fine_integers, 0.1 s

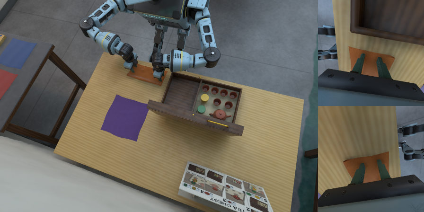R 465 -93 14, -1 0 -100, -100 5 1, 36. L 478 120 14, -1 -1 -100, 100 -5 -1, 35. Base. Camera 1070 459 1222, -30 -22 -93, -33 94 -11
46496,-9312,1413,21629,-22703,-167,3587,47793,11970,1428,-22794,-21618,154,3521,0,0,0

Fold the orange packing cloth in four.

46146,-9379,1213,21603,-22698,-200,4088,47441,12044,1228,-22790,-21619,162,4119,-4,0,1
